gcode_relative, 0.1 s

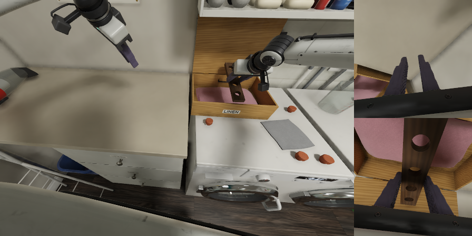R 718 -170 162, 66 9 -74, -14 99 -1, 49. L 570 272 280, 50 1 -87, 49 82 29, 24. Base. Camera 147 14 482, 64 12 -76, 18 -98 0

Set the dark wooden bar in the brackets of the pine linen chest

T1 G91 G1 X1.9 Y0.4 Z0.4 A-0.1 B0.1 C-0.6 S38.8
